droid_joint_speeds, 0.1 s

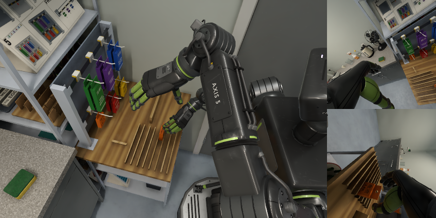R joints -24 16 24 130 60 -67 -100, 359 -288 113, 69 -17 -70, 24 97 0, 61, tips 15 8 125, 21 85 126, 4 85 125, -12 86 122, -28 87 110. L joints 135 4 -84 77 97 -98 74, 421 -66 583, 0 0 -100, -100 0 0, 96, tips 15 12 123, 21 -106 124, 4 -106 125, -13 -107 122, -28 -104 102. Torso joints 460. Base. Camera 418 304 1044, -2 -59 -80, -100 -2 4

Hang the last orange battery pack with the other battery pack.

[0.03, -0.08, -0.15, -0.19, -0.09, 0.15, -0.15, 0.36, 0.000, 0.000, 0.000, 0.000, 0.000, 0.000, 0.000, 0.000, 0.000, 0.000, 0.000, 0.000, 0.000, 0.000, 0.000, 0.00, -0.01, 0.00, 0.00, 0.00, 0.00, 0.01, 0.00, 0.000, 0.000, 0.000, 0.000, 0.000, 0.000, 0.000, 0.000, 0.000, 0.000, 0.000, 0.000, 0.000, 0.000, 0.000, 0.002, 0.000, 0.000, 0.00]
